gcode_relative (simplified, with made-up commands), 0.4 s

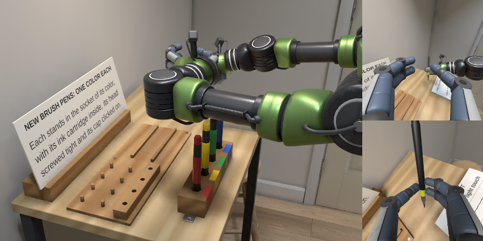R 523 -337 103, 63 -45 -64, -72 -64 -27, 9, tips 0 -14 146, 12 12 146, -12 12 146. L 479 -98 270, 42 -91 0, -91 -42 0, 30, tips 0 24 145, 12 -23 147, -12 -23 147. Base. Camera 194 777 585, 29 -83 -47, -94 -33 1

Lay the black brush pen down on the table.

T1 G91 G1 X20.3 Y5.4 Z-9.9 A11.1 B10.1 C-8.0 S0.0
T2 G91 G1 X0.0 Y0.0 Z0.0 A0.0 B0.0 C0.0 S29.7
